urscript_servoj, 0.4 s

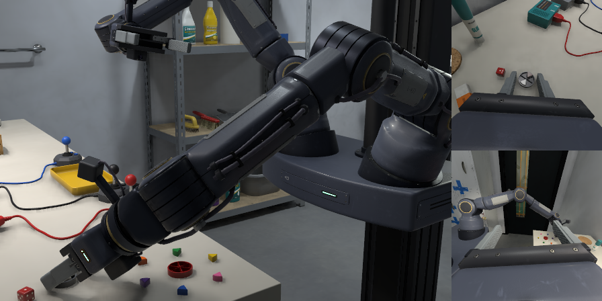R joints 28 24 15 92 55 92 52, 452 -153 1106, -5 100 -7, 98 6 17, 110. L joints 8 70 -2 44 43 49 85, 754 132 817, 43 -67 -60, -84 -54 0, 43. Torso joints 450. Camera 920 778 1145, -54 -81 -25, -83 56 -1
servoj([0.4844, 0.4271, 0.2560, 1.6005, 0.9686, 1.6057, 0.9146]) # right
rq_move(0) # right
servoj([0.1363, 1.2289, -0.0435, 0.7737, 0.7539, 0.8539, 1.4855]) # left
rq_move(155) # left
set_torso([0.450])

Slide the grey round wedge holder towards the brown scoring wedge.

servoj([0.1352, 1.2284, -0.0446, 0.7744, 0.7531, 0.8544, 1.4879]) # left
rq_move(169) # left
